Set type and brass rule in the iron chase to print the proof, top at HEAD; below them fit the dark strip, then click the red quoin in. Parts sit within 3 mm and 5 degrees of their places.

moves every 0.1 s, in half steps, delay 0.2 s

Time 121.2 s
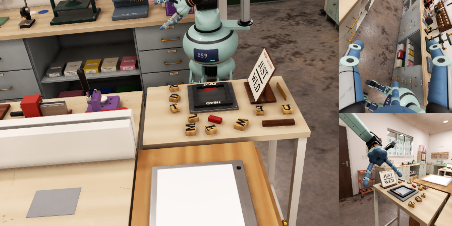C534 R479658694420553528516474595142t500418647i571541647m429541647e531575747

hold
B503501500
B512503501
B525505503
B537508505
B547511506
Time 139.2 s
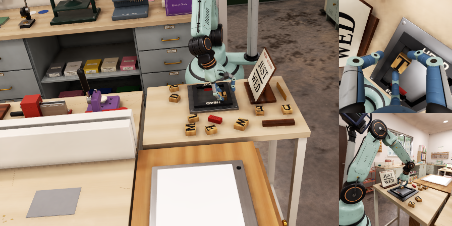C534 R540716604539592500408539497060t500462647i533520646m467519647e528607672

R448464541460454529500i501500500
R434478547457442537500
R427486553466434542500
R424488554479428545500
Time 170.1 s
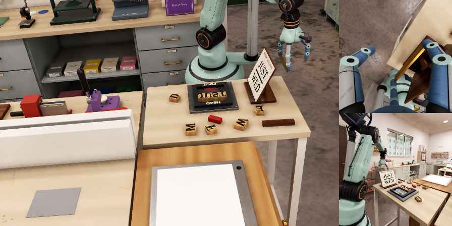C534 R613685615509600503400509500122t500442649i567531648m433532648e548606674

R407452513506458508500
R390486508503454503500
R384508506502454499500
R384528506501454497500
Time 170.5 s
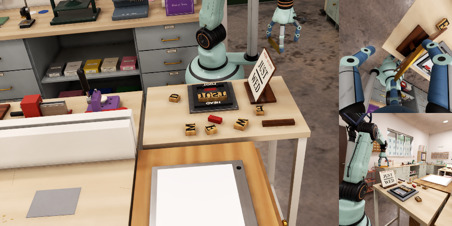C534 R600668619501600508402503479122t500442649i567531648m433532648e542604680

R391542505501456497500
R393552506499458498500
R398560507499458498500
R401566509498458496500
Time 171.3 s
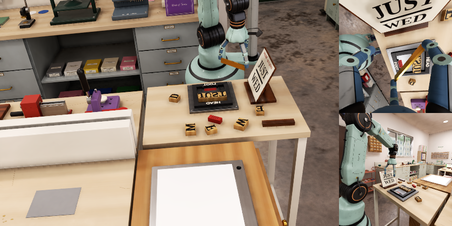C534 R554687622502600509435508424122t500442649i567531648m433532648e530600697

R416574509498460496500
R432562509499468498500
R454542505500478500500
R475524503498488501500
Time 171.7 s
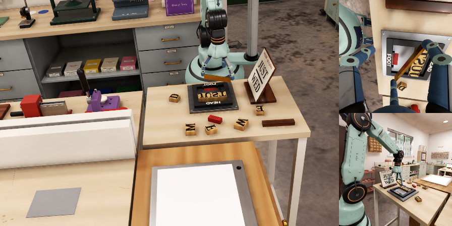C534 R535703624503600509462510408122t500442649i567531648m433532648e531600695

hold
hold
R502498499501500502500
hold
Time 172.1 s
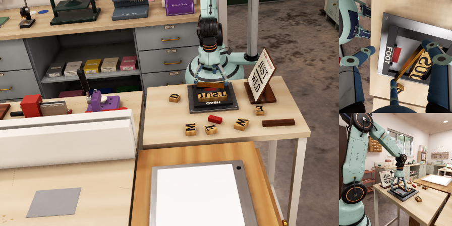C534 R528710625503600509472509405122t500442649i567531648m433532648e531600693

hold
hold
hold
R499516498
R500530496500496500500
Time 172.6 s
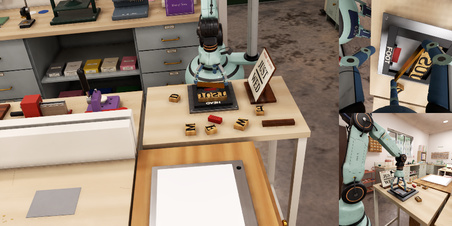C534 R528709625502600509471509405122t500442649i567531648m433532648e531600693

R496530486502482499500
R492522477500468500500
R490514474500462500500
R491504471500464500500
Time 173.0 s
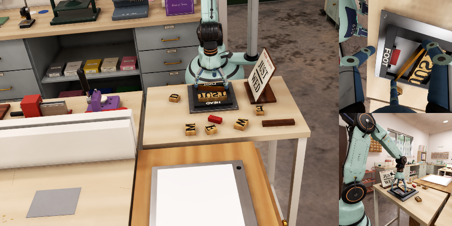C534 R528714624502599510477510403122t500442649i567531648m433532648e531601688

R495500469500480500500
R499500470
R500498471498498501500
R499498474i480496503m520495503
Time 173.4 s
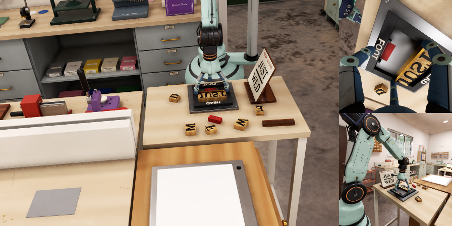C534 R526716617500599511500511401121t500442649i567530648m432531648e530603681

R500498485t500493500i487499503m514499503
R500500496t500482499i498506501m503506501
Rt500477497i506511498m495510498
Ri507511497m494511497
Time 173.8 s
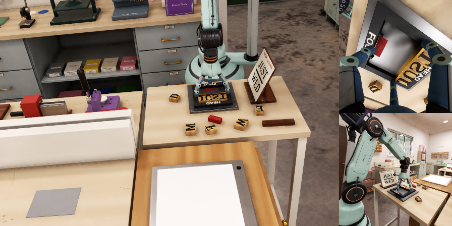C534 R526716612499599510501510401122t500440649i567530648m432531648e530604678

Rt500489497i507509496m494509496
Ri503504498m497504498
hold
Ri499500500m501500500
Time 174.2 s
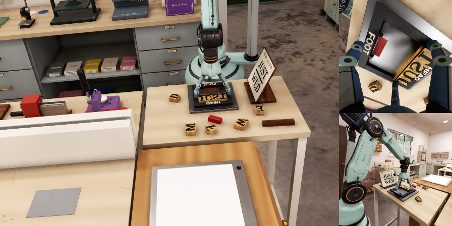C534 R526716612500600510501510400142t500418646i573541646m427541645e530604678

hold
hold
hold
hold
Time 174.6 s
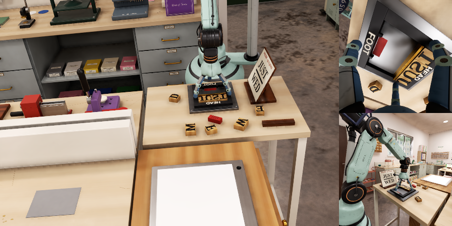C534 R526716612500600510501510400142t500415645i573542645m427543645e530604678

R500496500
R500490500
R500482500
R498474501500502500500
R494470501496504500500
R487468501487506501500t500507502i496498502m503498502
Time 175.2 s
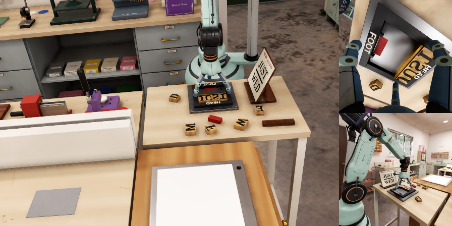C534 R526714612500600510501510400142t500415645i573542645m427543645e530604679

R476476504476508504500t500514502i491495502m508495502
R464486508468512506500t500513501m508495502
R454494510468516506500t500510500i489493501m511493501
R447496509470518502500t500507500i490494500m510494500
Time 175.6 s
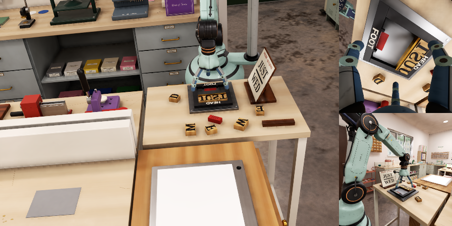C534 R523708612499600500497500400142t500421647i570541646m430541646e531602687

R445498505483518497500t500505500i491494500m509494500
R443498504497520493500t500504500i491495500m509495500
R442502502511518491500t500504500i490495500m509494500
R442502502523518487500t500506500i490495500m510495500
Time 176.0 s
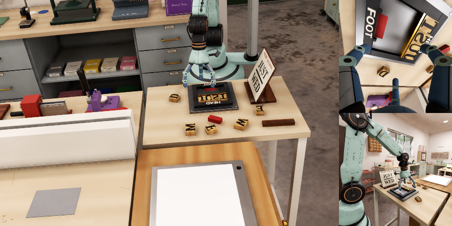C534 R512707613496598480484480403117t500433647i557533647m443533647e533600697

R447504500533516485500t500508500i491495500m509495500
R455506498537514485500t500508500i490494500m510495500
R460506498539512489500t500508500i490494500m510494500
R464506499539512489500t500508500i491495500m509494500
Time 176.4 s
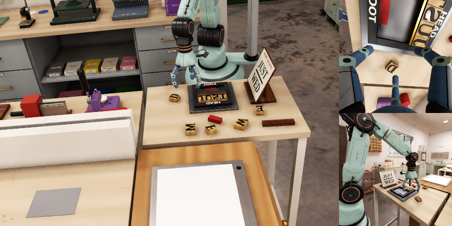C534 R500707614504600495470497405096t500440647i546527647m453527647e529602686

R471506498539510489500t500508500i496497500m504497500
R475506498535508491500t500508500i497498500m503498500
R479504498528506494500t500502499
R485504500522504495500t500503499i493496498m508496498
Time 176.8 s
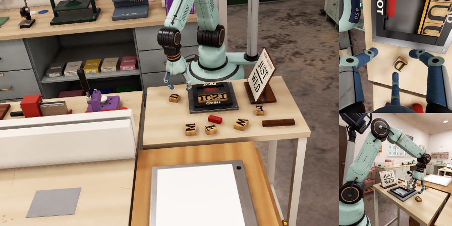C534 R493708615514596524463527411074t500450647i537521647m463521647e519609669

R491504500516502497500t500505500i499500500m501500500
R496502500510500498500t500505500
R497500499504500498500t500505500
hold
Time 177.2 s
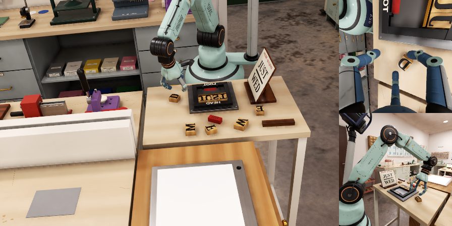C534 R489709615519590539462544419064t500455646i532519646m467519646e514616660

hold
hold
R494510501
R487522501
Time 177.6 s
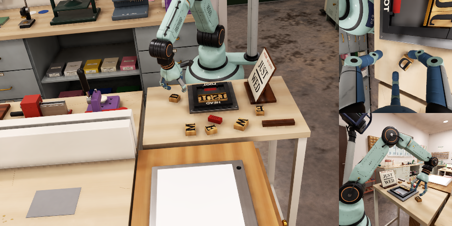C534 R489709615520589541462545419065t500459646i534520647m465520647e513616659

R486534502
R487538501
R494534501
R497528499501500502500t500506500i494496500m506497500
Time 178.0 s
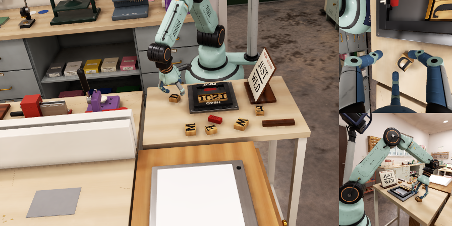C534 R486714615520589541462545420065t500459646i534520647m465520647e512618657

R500516500t500512500i489493500m511494500
R500508500t500512500m511493500
R500504500t500502500i498499499m502498499
Rt500502499i494497498m505497498
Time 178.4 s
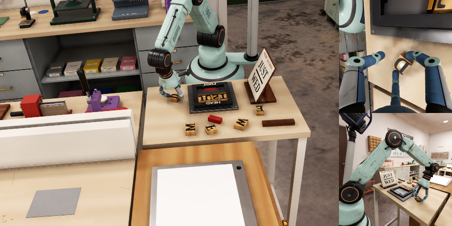C534 R486719615519589541461546420050t500467647i528516647m471517647e511620655

Rt500505497i489495495m511495495
Rt500511496i483491493m517491493
hold
hold
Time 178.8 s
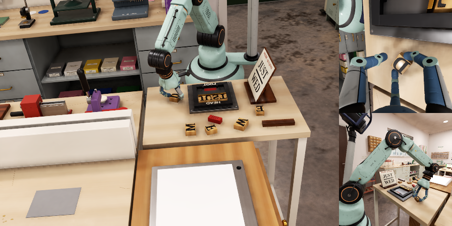C534 R486720615519589541461545420042t500473645i526513646m473513646e510620655

hold
Rm515497495
R500494500
R500480500
R507466501492506501500
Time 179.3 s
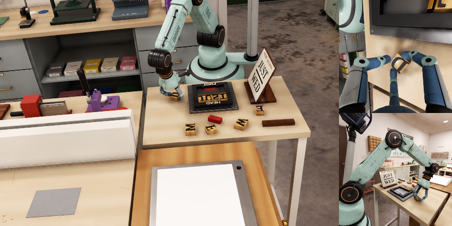C534 R486720615519589541461545420034t500480642i526509645m473509645e510620655

R524456505476518506500
R545458508461532511500
R568472511448546510500
R588484511443558506500
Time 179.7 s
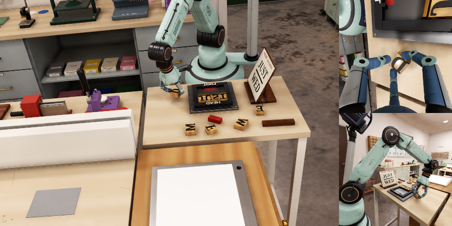C534 R488713615519592533456538419034t500480642i526508645m473509645e514615661

R600490512454566496500
R608494511471570485500
R611500507493568475500
R609502503516562468500
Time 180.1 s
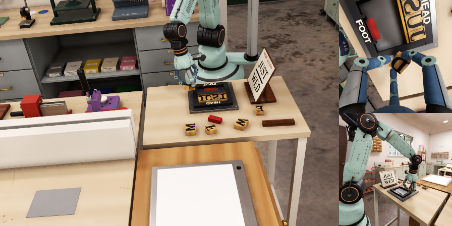C534 R506709616519598489423508436034t500480642i526508645m473509645e529602687

R601504500539554465500
R583506500547542468500
R556506499540528477500
R530504499525514487500
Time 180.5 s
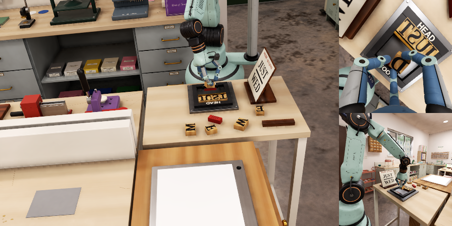C534 R529709618532594486406528479034t500480642i526508645m473509645e532600694

R513502501512506492500
hold
hold
hold
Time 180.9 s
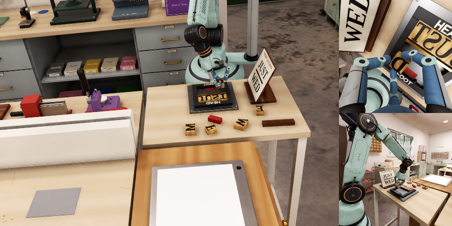C534 R538710618541591500409541500034t500480642i526508645m473509645e530602686

hold
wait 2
R498510496501500506500
R498520495500498509500
R500526496501498506500
